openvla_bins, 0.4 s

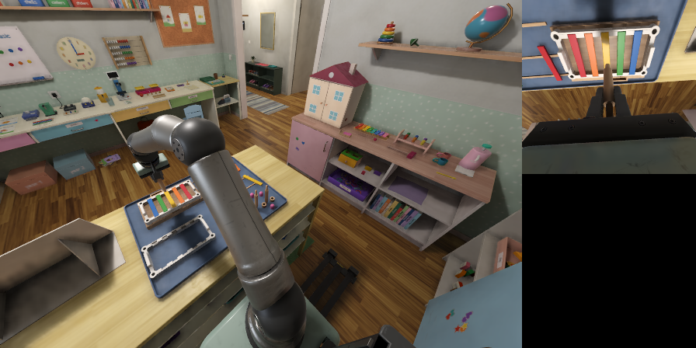R -447 18 766, -23 54 81, -74 45 -50, 16. Base. Camera 733, 0 -74 -67

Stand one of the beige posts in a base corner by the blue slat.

59 141 132 128 128 128 0 128 128 128
